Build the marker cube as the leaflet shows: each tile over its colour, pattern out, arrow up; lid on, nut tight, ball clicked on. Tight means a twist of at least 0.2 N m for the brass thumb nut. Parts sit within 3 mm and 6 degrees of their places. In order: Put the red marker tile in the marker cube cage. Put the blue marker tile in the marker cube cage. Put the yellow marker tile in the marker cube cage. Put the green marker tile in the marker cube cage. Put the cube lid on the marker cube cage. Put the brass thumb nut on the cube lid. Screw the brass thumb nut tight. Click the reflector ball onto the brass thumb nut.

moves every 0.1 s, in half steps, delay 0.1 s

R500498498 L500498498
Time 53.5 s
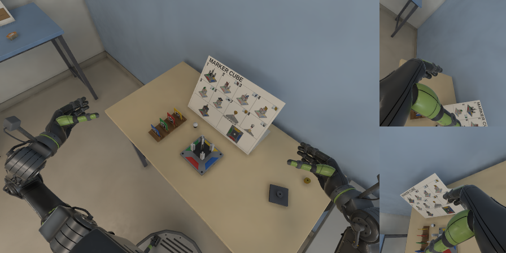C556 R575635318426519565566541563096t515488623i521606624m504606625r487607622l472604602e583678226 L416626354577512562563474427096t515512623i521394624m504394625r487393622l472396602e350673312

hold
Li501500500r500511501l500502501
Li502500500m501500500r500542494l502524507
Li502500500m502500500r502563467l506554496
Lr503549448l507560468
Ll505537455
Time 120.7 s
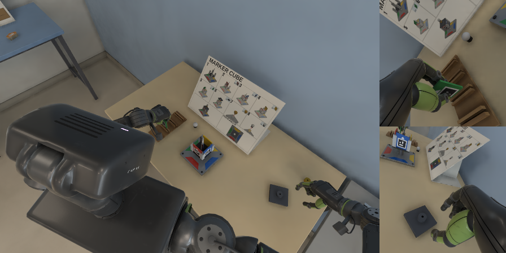C556 R601697304474596513470479593026t515518625i515575625m506544574r490540566l479539560e576628227 L462708397489596527424510435000t514461624i524447625m506447625r490457556l478458551e375680354

L498500498
hold
hold
L496502500500498500500
L494506500
L496510500500498500500
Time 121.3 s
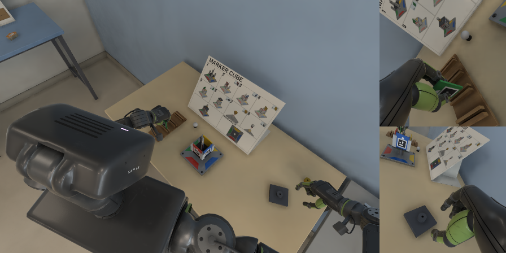C556 R601697304474596513470479593026t515518625i515575625m506544574r490540566l479539560e576628227 L462709397489596527425510435000t514461624i524447625m506447625r490457556l478458551e376680353

L496510500
L498510500
L498510498
L498510498
L498510498
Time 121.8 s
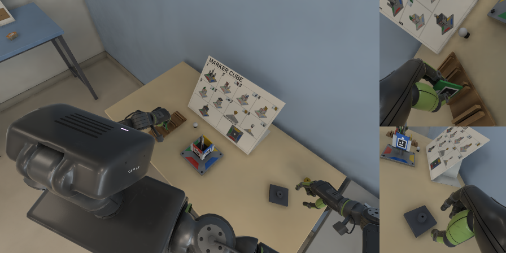C556 R601697304474596513470479593026t515518625i515575625m506544574r490540566l479539560e576628227 L462712397489596527425510434000t514461624i524447625m506447625r490457556l478458551e375681352

L498510498
L498508498
L498504500
hold
hold
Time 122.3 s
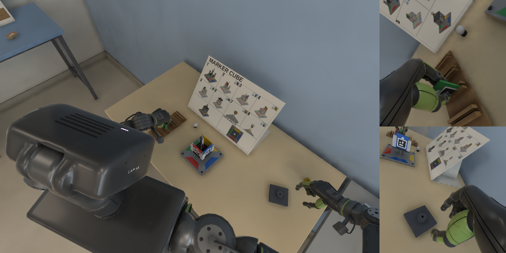C556 R601697304474596513470479593026t515518625i515575625m506544574r490540566l479539560e576628227 L462714397489596527425510434000t514461624i524447625m506447625r490457556l478458551e375682351

hold
Lt501493498i499504499m500505498
Lt499500500i500501500m500501500
Lt500502500i500498500m500498500
Lt500504500i500496500m500496500
Lt500509500i501488500m500487500r500501502l500501501
Lt500509500i500490499m500490499r500503503l501502505
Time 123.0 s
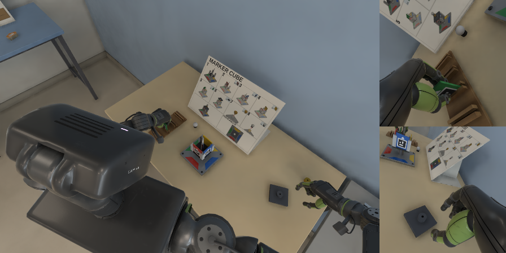C556 R601697304474596513470479593026t515518625i515575625m506544574r490540566l479539560e576628227 L462714397489596527425510434004t514464624i524445626m507445626r490457556l478458551e375682351

Lt501505500r500501505l500501503
Li499498500m500499500r500501503l501501505
L496492498r500500502l501501504
L496482500498500496500r500500502
L496478502492500492500r500500502l500500502
